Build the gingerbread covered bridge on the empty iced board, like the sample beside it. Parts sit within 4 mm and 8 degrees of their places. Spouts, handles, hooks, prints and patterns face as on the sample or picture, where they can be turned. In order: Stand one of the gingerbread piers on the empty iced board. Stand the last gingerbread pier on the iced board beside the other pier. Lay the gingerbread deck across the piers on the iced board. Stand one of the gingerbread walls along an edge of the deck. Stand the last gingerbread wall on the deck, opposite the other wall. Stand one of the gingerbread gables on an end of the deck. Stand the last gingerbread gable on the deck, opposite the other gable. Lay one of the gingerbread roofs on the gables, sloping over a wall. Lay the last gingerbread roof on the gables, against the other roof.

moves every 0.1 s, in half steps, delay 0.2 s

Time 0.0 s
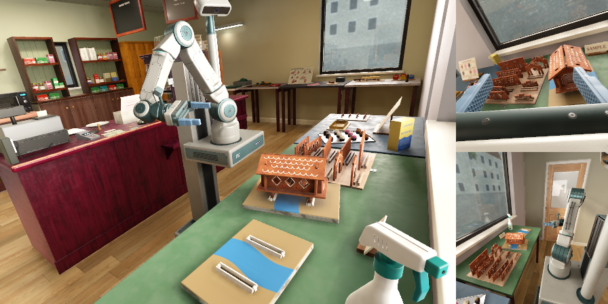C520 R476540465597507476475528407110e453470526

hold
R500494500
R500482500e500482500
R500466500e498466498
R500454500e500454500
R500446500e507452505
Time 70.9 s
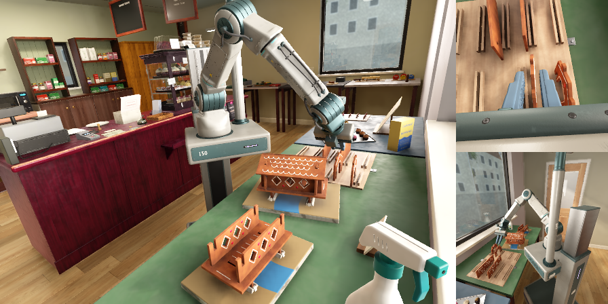C520 R591578452542572555580500440019e509473442

R512550518
R511544516
R506530511
R503516505
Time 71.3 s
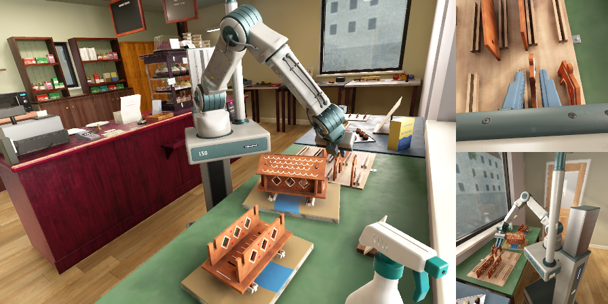C520 R593587455542572556580501439019e512478440

R500508502500500500487
hold
R500500500
hold
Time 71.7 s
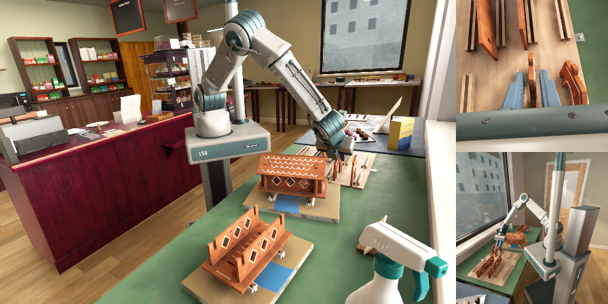C520 R594590456542572556579501439006e514481438

hold
R500500500500500500497
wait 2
R500486500500500500508
R500468500
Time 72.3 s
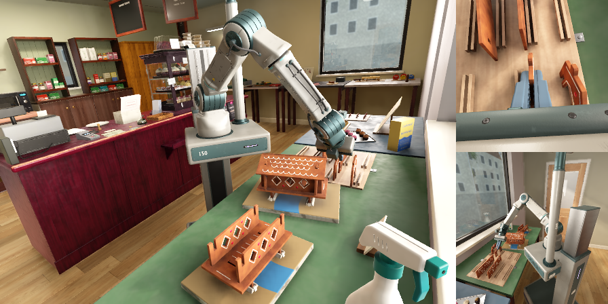C520 R594590457542572556579501439004e514481438

R500438500
R498416498500502500500
R487404486500506500500e460436535
R476402472500512500500
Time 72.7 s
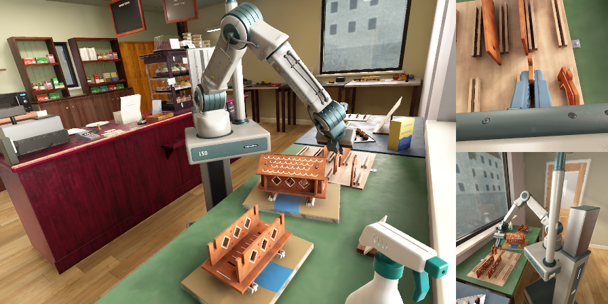C520 R594582456542572556579501439005e512477441

R465406456500518500500
R457412448500522500500
R452416442500522498500
R449420441502524500500
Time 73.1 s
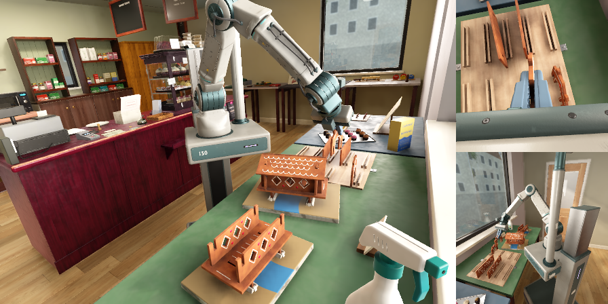C520 R588562450547572551573501431005e503463449

R446424437502526500500
R446430433500526500500
R440438426500528500500
R437448423500530500500
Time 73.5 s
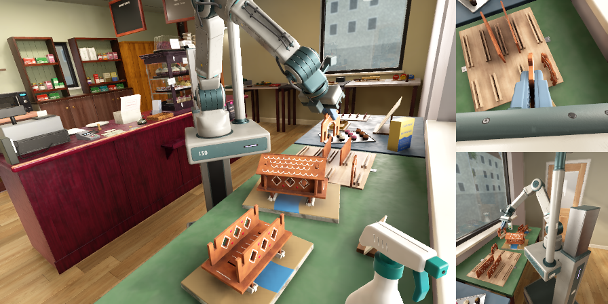C520 R577546437556572542560501420005e492453458

R433458420500534500500
R430466416500534500500
R428474415500534500500
R427482413498534500500
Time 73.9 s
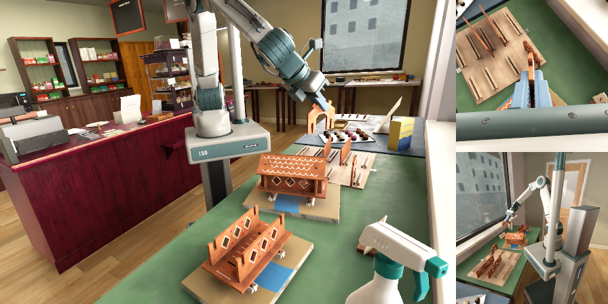C520 R564535421564572528540501408005e484448466

R427488413498536500500
R427492413500536500500
R425498411500536500500
R422504410500536500500
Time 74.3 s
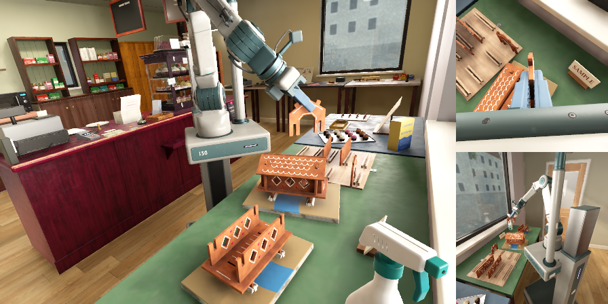C520 R549532403569572511516500401005e479447467

R423508412498536500500
R425512411498536500500
R423518414500536500500
R423522414500534500500e474522471
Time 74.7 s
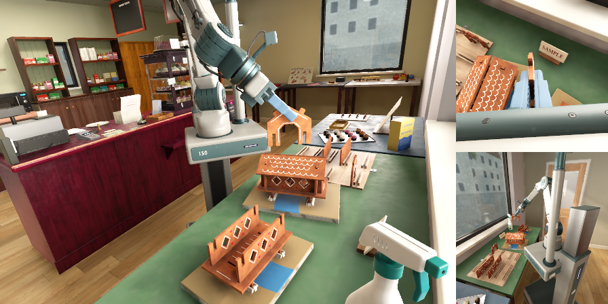C520 R533532385569572494491500400005e475448465

R426528415498534500500e473524467
R426536417498534500500
R429546421500534500500
R431554422500532500500
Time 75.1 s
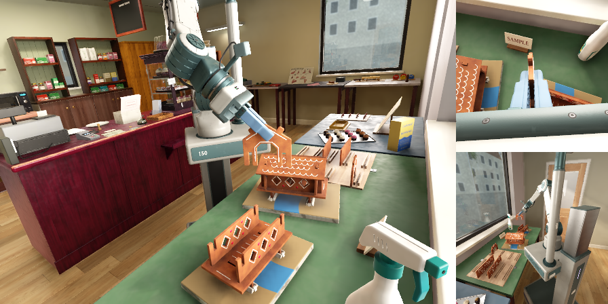C520 R517537367566572477467500406005e470453458

R434560426498530500500
R435564430498530502500
R440566437500526500500
R450566445500522500500
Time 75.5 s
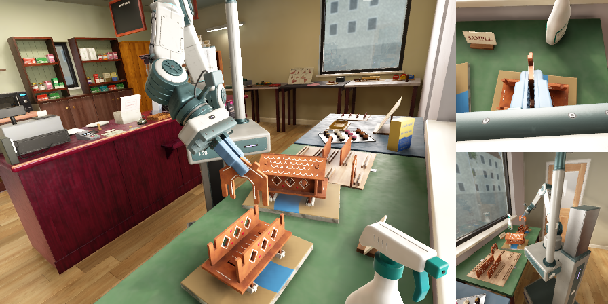C520 R503549351559572463447500415005e466460449

R466558464498516500500
R484542483
R497522496
R500508500500502500500
